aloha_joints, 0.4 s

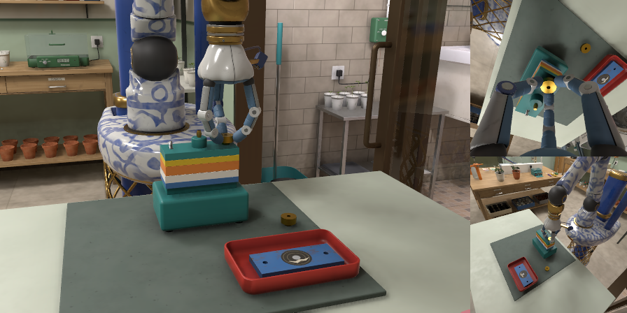R joints 2 13 12 112 -3 55 10, 455 61 157, 1 1 -100, 100 2 1, 22, tips 0 -19 146, 17 9 146, -16 10 146. Torso joints 545. Base. Camera 1204 -160 365, -91 29 -30, 30 95 1
[0.033, 0.232, 0.207, 1.955, -0.053, 0.953, 0.179, 0.15, 0.000, -0.019, 0.146, 0.017, 0.009, 0.146, -0.016, 0.010, 0.146, 0.545, 0.000, 0.000, 0.000]

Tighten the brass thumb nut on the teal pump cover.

[0.123, 0.240, 0.309, 1.952, -0.080, 0.959, -0.543, 0.19, 0.000, -0.022, 0.146, 0.019, 0.011, 0.146, -0.018, 0.011, 0.146, 0.545, 0.000, 0.000, 0.000]
